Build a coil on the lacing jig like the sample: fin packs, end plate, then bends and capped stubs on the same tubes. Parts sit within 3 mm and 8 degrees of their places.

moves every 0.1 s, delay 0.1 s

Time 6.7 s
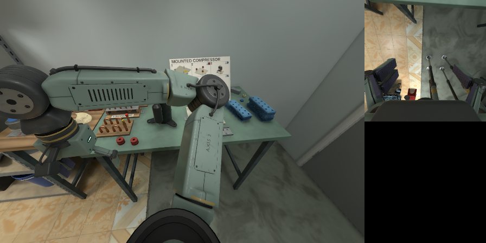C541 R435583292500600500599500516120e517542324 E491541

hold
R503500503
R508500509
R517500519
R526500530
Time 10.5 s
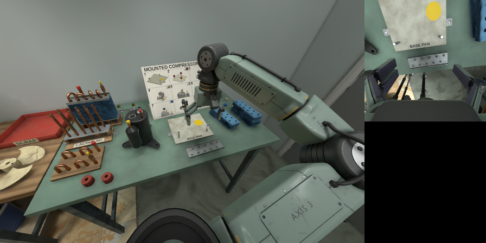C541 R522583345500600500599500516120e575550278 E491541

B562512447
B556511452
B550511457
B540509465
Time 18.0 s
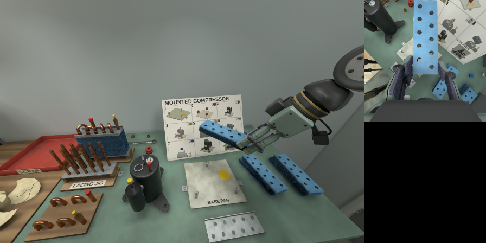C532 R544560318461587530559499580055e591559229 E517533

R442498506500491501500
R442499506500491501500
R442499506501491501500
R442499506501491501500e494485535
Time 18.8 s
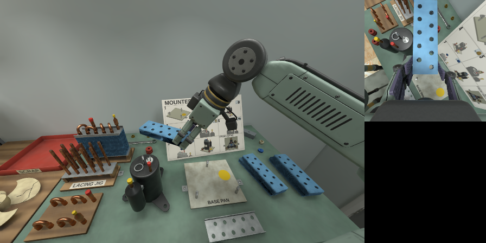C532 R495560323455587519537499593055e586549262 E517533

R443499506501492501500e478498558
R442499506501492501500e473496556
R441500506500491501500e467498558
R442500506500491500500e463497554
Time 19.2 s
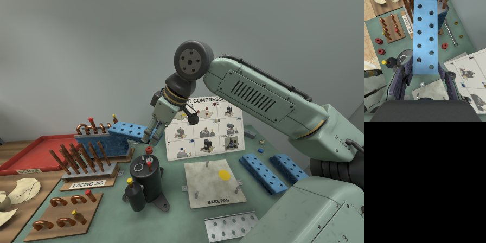C532 R468560325453587512523500597055e574547287 E517533

R443500506501492500500e459502553
R442501506501491501500
R441501507500490501500e451502544
R441501507500490500500e447503541
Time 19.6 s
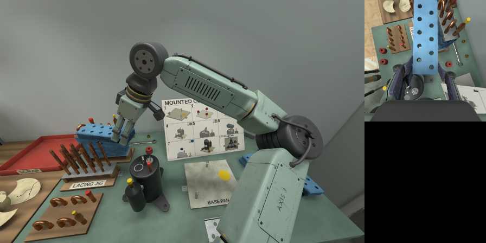C532 R447560327452588506511499599055e556546307 E517533

R442502506500489500500
R446502506500489500500
R458503505500489500500
R471504504500489500500
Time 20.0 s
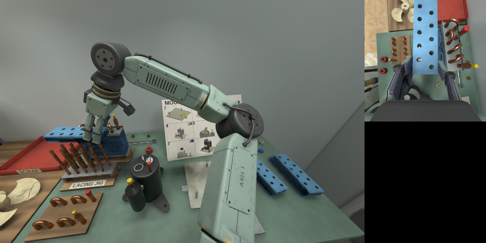C532 R425561329453588498495500600055e534547319 E517533

R486504503
R496503501500498500500
R500502500
Re503498498
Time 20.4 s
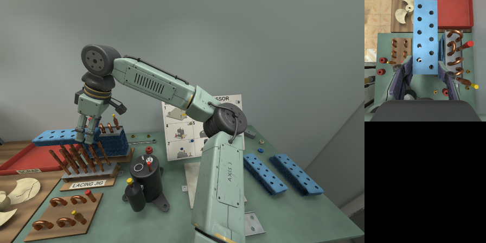C532 R421562330454588495489500599055e530548321 E517533

R500500501500500501500
hold
R501501500
R500507500
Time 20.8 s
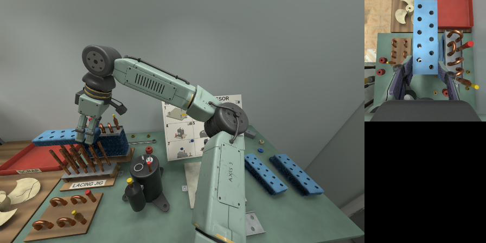C532 R421562330453588495489500599055e531548321 E517533

R500513499500499500500
R500515500
R500514500
R500511500
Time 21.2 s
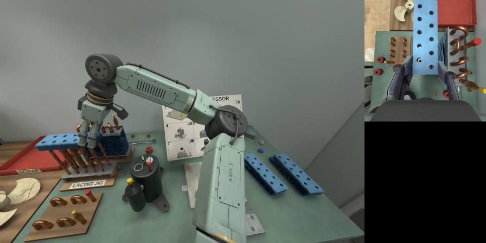C532 R421568330453588495488500599055e532551322 E517533

R500508500
R500509500
R500513500e505504500
R500523500e507507500
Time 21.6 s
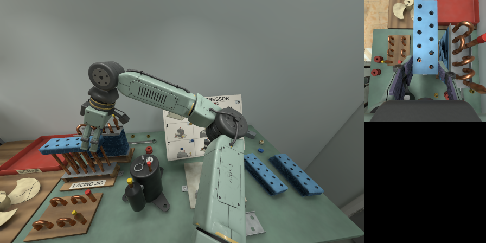C532 R421573330453588495488500599055e533553322 E517533

R501533500
R500537500
R500539500
R500538500e507517502
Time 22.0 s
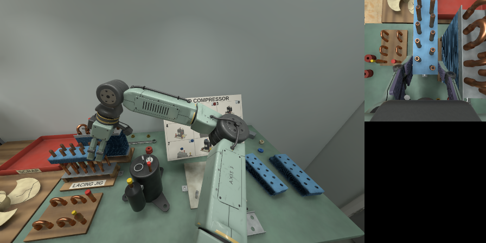C532 R421587330453588495488500599055e536560323 E517533

R500537500
R501532500
R501526500
R500517500
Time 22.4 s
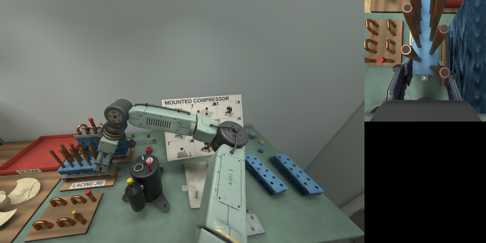C532 R421601330453588494488500599055e538567324 E517533

R500508500
R500503500
hold
hold
R500500500501500500510
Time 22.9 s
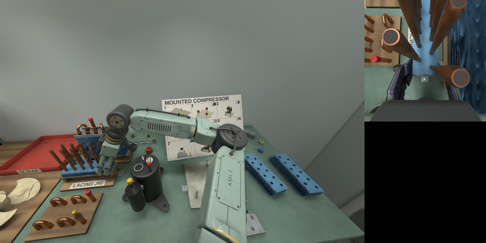C532 R421604330453588494488500599055e538568324 E517533

R500499500
hold
R500496500
R500487500e499492499
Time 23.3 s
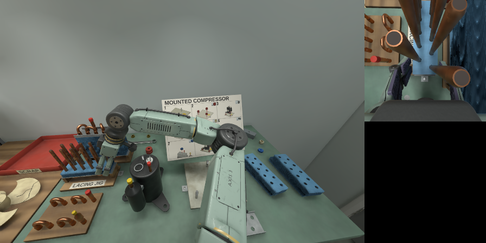C532 R421603330453588495488499599065e538568324 E517533

R500476500e498485498
R500461500e496478497
R500450500e492476497
R500444500e490475497
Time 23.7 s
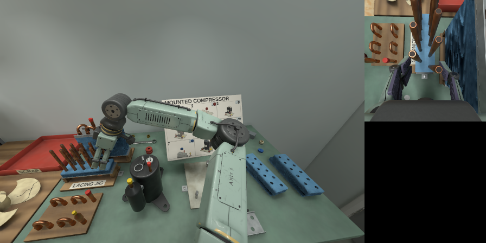C532 R421588330453588495488499599065e536560323 E517533

R500445500e489474496
R502453501500503500500e493475494
R507464503500506499506e499478492
R520477507500510498500
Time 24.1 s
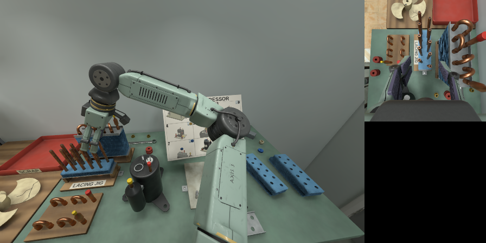C532 R423568330454589497492499600066e533550321 E517533

R533484512500512497500e519496491
R545492515500514496500e525507492
R551498517500514496500e531508488
R554502517500513496500e534504483
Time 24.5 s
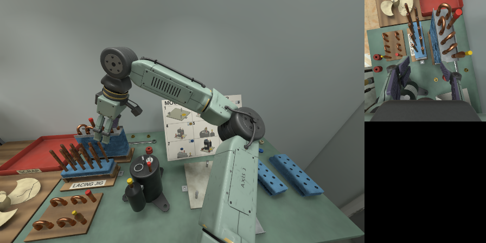C533 R440564336458591506512499599071e544550316 E517533

R555504516499512496500e535503480
R555506515499511496500e534505479
R554508515499511496500e531506479
R555508514498511495500e531501474
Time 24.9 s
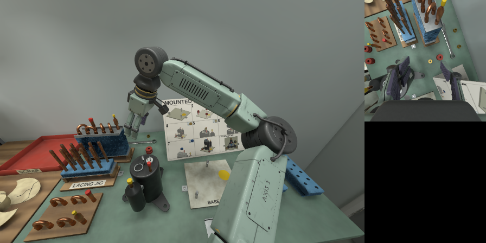C532 R463566343464593512528499596071e559553307 E517533

R555508512498511496500e530500472
R555508511498511496500e528502472
R555508510498512496500
R555508508498512496500
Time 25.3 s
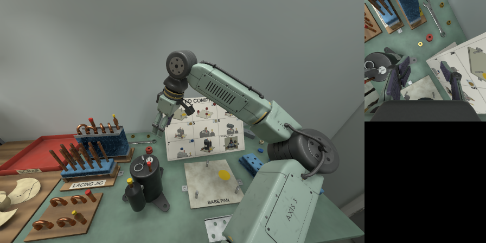C532 R487569347471595514544500590071e571554295 E517533

R556508506498511496500e522507474
R557509505498511496500e521505472
R556508504498511497500e519504471
R556508502498511497500e518500468
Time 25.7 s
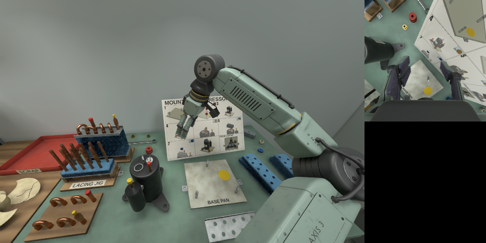C532 R510573350478596516558500582071e580557284 E517533

R557508500498511497500e516497466
R556508498498512496500e513489462
R556509496497512497500e510491465
R557508494497512497500e510498469
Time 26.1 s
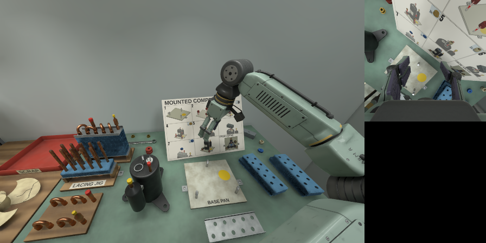C532 R534577349484598515571500571071e586554269 E517533

R556508493497511497500e509504474
R556508491498511497500e508504475
R556508490497511497500e506502475
R556508488497511498500e502490472
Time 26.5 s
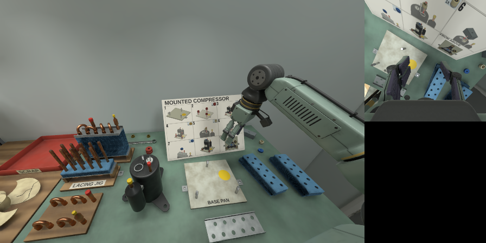C532 R558580345490599514581500558071e589556258 E517533

R555509487497511498500e501489473
R555508485497512497500e502496477
R555509485497512497500e502501482
R554510484497512498500e502503484
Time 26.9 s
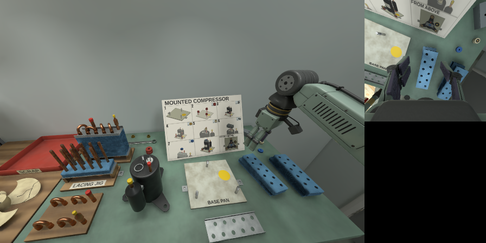C532 R581584339495599510590500544071e590554248 E517533

R553510483497512498500e502504487
R552512482496512498500e502505489
R553515482496513498500e502505492
R550518482496514499500e502505494
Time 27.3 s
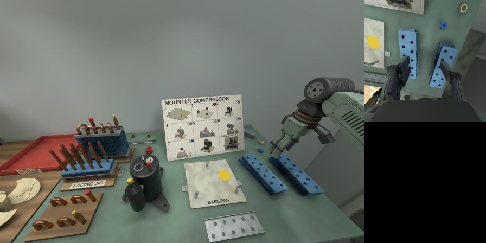C532 R603589332498600506596500528071e591556243 E517533

R545521483496514499500e502505497
R531522488496512498500
R517520494497510498500
R506513498
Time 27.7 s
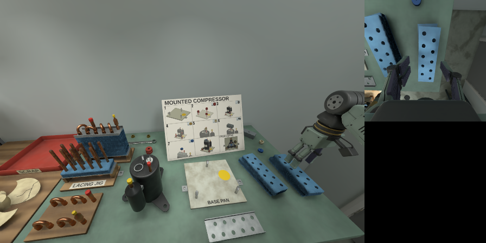C532 R617597326500600501599500510071e592559242 E517533

R502507500
R500502500500500500500
hold
hold
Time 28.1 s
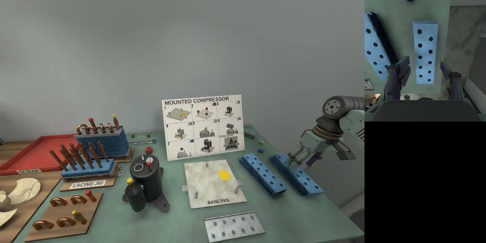C532 R618599326500600500600500509071e592560242 E517533

R500510500
R500521500
R500524500e502509496
R500519500500501500480
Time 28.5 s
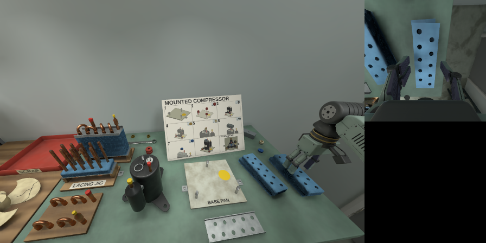C533 R618606326500600500600500509071e593563241 E517533

R499512500
R499507500500500500500
hold
hold
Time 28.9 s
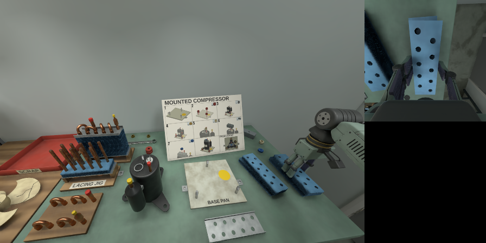C532 R617609326500600500600500508055e593564241 E517533

R499490500500498500500
R496478500500496500494
R485466500500493500500
R474461500500490500500e495480499
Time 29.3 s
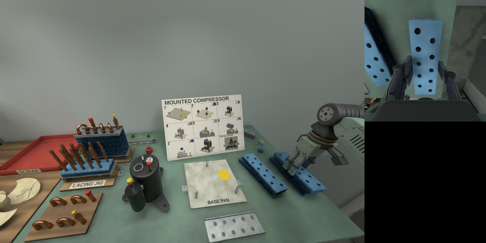C532 R615601326500600501599500514055e592561241 E517533

R464461500501488500500e494478496
R458463501501488501500
R454467501501489501500
R452470501501490502500e495485501
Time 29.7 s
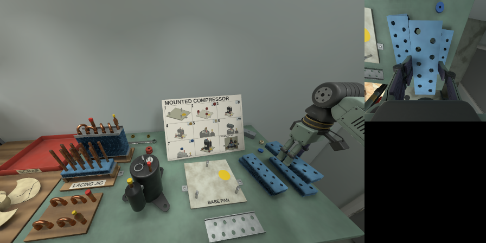C532 R598586327500600502595499530055e590553240 E517533

R452473500500490502500
R450473500501490501500
R449475501501490501500e495487506
R448477501501490502500e494486508
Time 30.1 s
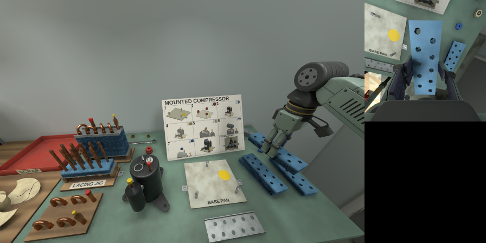C532 R575573327498600504589500545055e588548241 E517533

R447479501500490502500e494486511
R447481500500490501500e494487513
R447482501501490501500e493487515
R447483501501490501500e492487516
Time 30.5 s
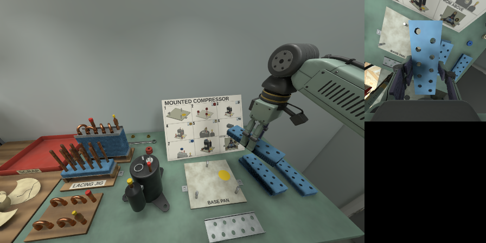C532 R553565327497600504582500558055e585541246 E517533

R446485501500490501500e490486519
R445487501500490501500e489486521
R444489501501490501500e488486522
R445490500501490501500e490493530
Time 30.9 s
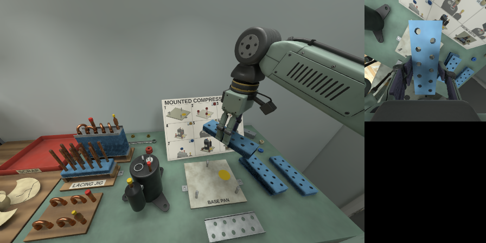C532 R532560327497600504574500568055e580535255 E517533

R444492500500490501500e490498538
R444494501500490501500e487497539
R444496501500490501500e484500543
R444496500501490501500e479497542
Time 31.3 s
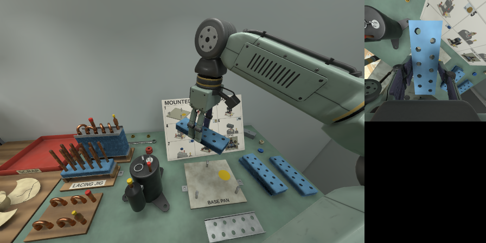C532 R509558327496600504563500578055e575534271 E517533

R443498500501490500500e475498544
R444499500500490500500e472499544
R445499501500490500500e468503546
R445500501500489500500e464503544
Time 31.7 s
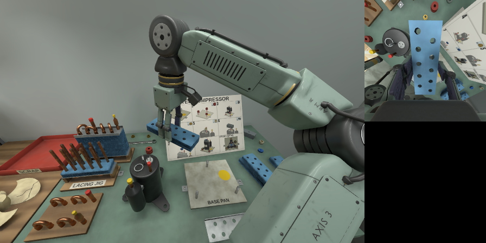C532 R485557327496600504551499586055e562533290 E517533

R444501501500489500500e461500538
R444501500500490500500e457503539
R444501500500490500500e454502535
R444503501500490500500e453498527
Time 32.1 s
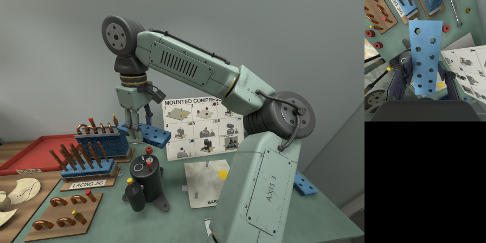C532 R461558327496600502537499593055e544534307 E517533

R444503500501490500500e452496520
R445502500501489500500e448506524
R445503501500489500500e445509522
R444505501500489500500e445505515
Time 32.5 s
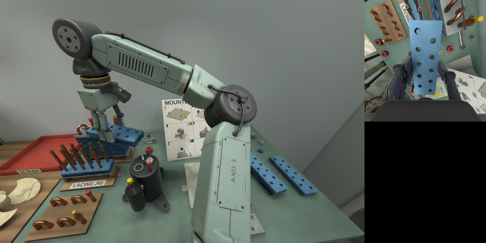C533 R435559328497600501520499598055e522534316 E517533

R444505500500489499500e446501508
R444506500500488499500e445501504
R446509501500486499500e447504502
R450511501500486500500e451507500
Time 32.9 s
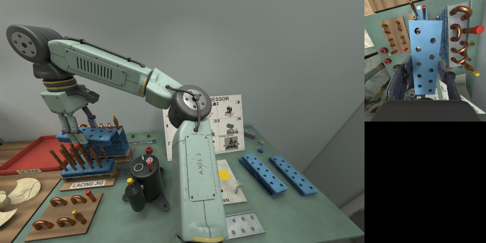C532 R415562328499600500504500600055e498536319 E517533

R461513501500487500500
R477514501501489500500
R490511502
R497505501500498500500
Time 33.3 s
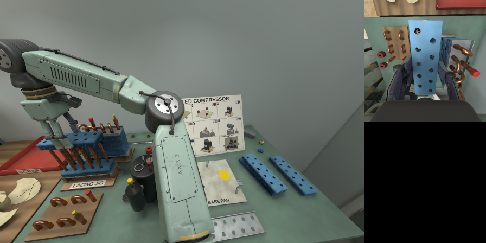C533 R403567328500600500489500599055e486539319 E517533

hold
R501500500
hold
hold
R500503500500499501500
